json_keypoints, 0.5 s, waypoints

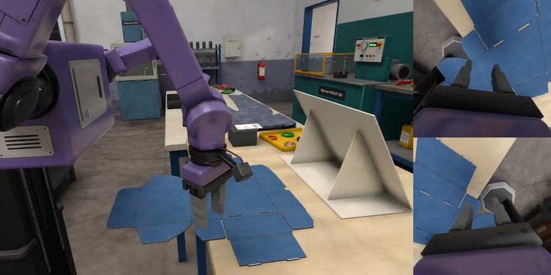R 399 -215 98, 0 6 -100, -69 -72 -4, 46. L 396 131 111, 0 -6 -100, 76 -65 4, 46. Base. Camera 372 -675 413, 6 95 -31, 100 -7 -4
{"right": {"points": [399.9, -221.8, 218.2, 422.0, -191.5, 99.6, 376.6, -238.6, 97.1]}, "left": {"points": [396.0, 138.3, 231.1, 421.4, 109.6, 112.7, 371.4, 152.6, 109.9]}, "base": [0.0, 0.0, 0.000]}

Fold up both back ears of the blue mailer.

{"right": {"points": [409.3, -176.0, 151.4, 407.5, -133.5, 34.5, 410.2, -198.8, 29.1]}, "left": {"points": [386.7, 189.4, 149.8, 390.0, 146.9, 32.8, 384.5, 212.5, 27.5]}}
